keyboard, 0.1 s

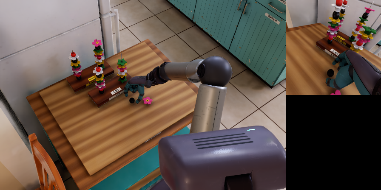R -25 1096 782, -24 93 -29, -82 -4 57, 29, tips 15 16 125, 15 77 126, 7 43 74, -10 40 66, -21 39 60. Base. Camera 1141, 2 81 59, 100 -2 0

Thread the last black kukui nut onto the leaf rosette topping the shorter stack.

> f2 x6 thumb 0 2 0 index 0 -2 0
